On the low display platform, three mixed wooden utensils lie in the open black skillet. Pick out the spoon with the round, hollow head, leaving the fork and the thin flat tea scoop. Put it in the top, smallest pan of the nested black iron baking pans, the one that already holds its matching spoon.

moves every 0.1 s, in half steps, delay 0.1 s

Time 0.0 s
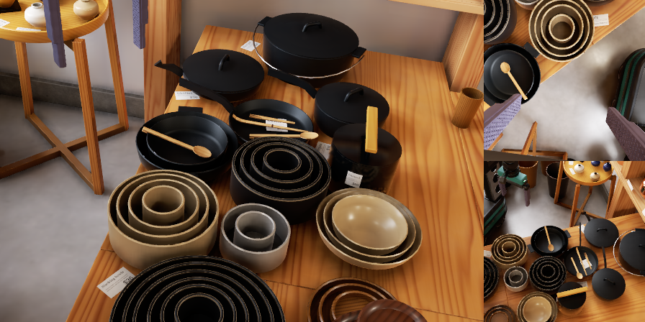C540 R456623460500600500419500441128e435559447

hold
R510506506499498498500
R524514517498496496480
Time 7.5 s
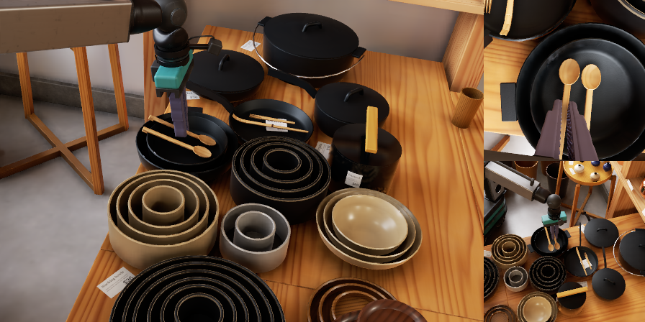C540 R487691500513599498485500401009e459617486

hold
R500502500
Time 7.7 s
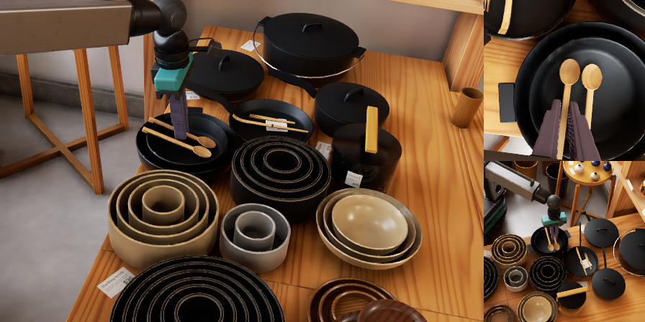C540 R487692500513599498485500401021e459618486

hold
hold
R500486500
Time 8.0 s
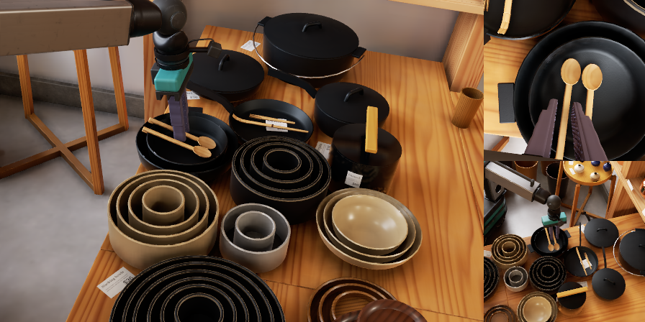C540 R487692500513599498484500401022e459618486

R500470500
R500452500501500502500
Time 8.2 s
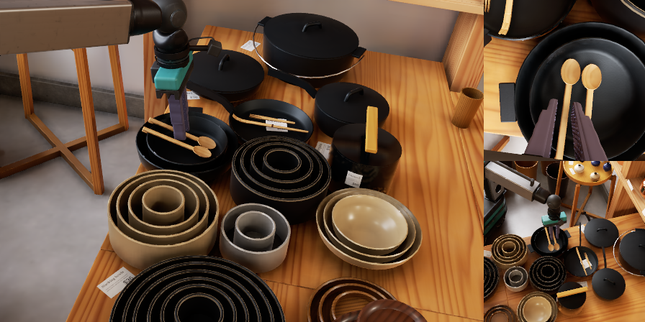C540 R487690500513599498484500401022e459618486

R500438500502500504525
R497420499501500506500
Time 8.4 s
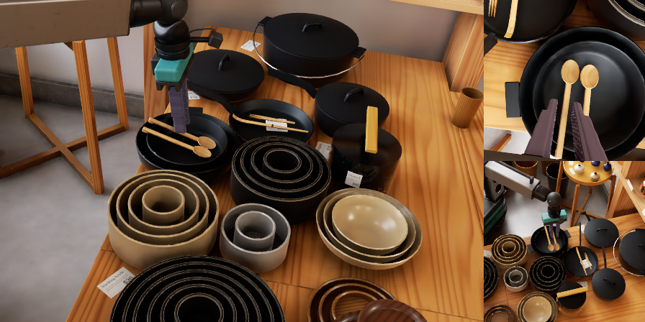C540 R487685500512599498484500401022e460613486

R497410499500500509540
R497412499500500509540
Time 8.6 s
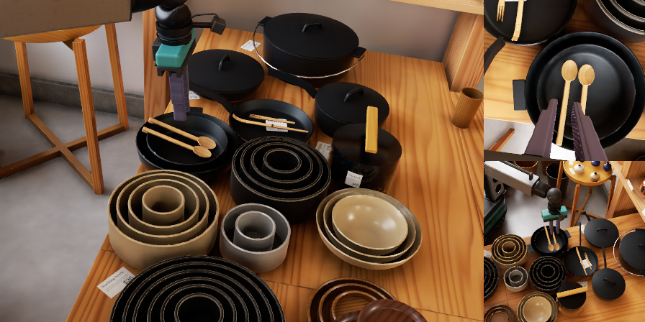C540 R487676500510600499485500401022e460606485

R498422501502500508540
R498440501501500506521
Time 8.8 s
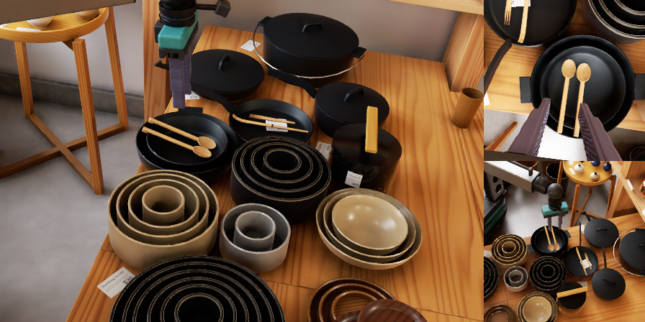C540 R487669500507600499485500401043e462598485

R499460498
R500480500
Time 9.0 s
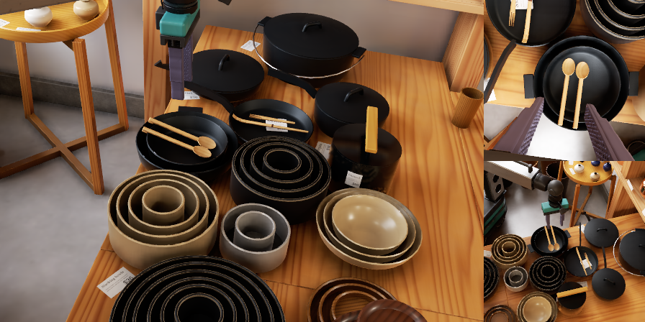C540 R487661500505600499485500401062e464592485

hold
hold
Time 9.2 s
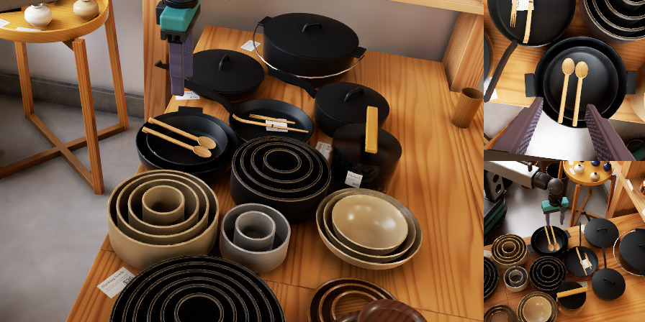C540 R487660500504600499485500401064e464590485

hold
hold
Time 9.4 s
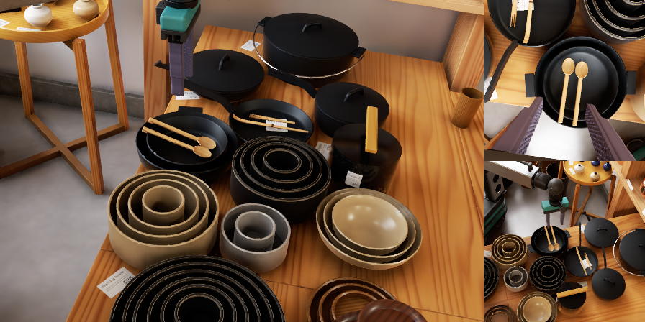C540 R487660500504600499485500401064e464590485

hold
hold
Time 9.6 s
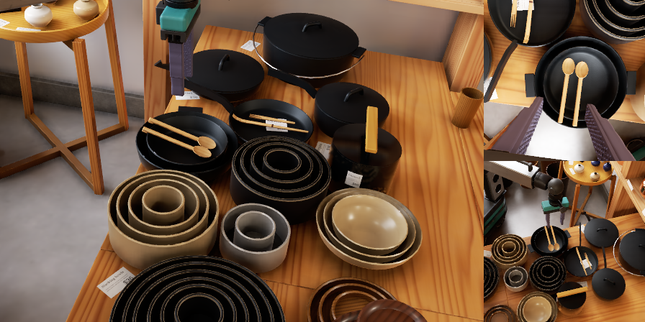C540 R487660500504600499485500401064e464590485

hold
hold
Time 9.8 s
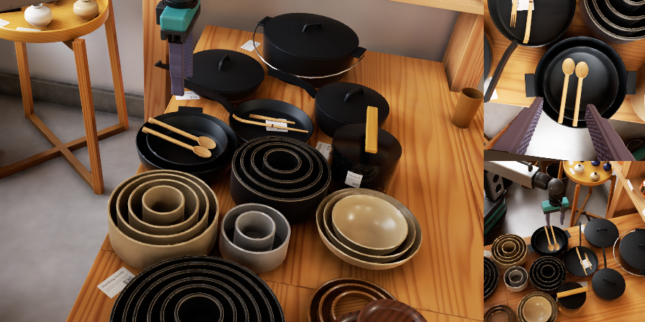C540 R487660500504600499485500401064e464590485

hold
hold
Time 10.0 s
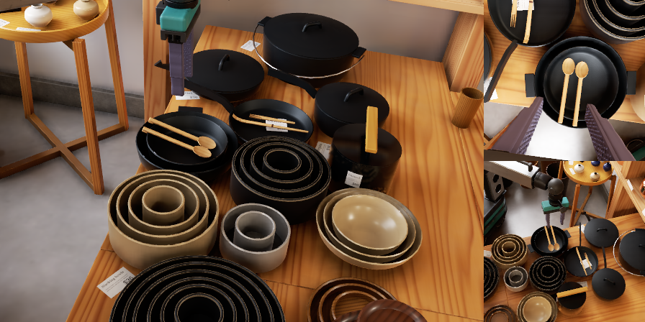C540 R487660500504600499485500401064e464590485

done
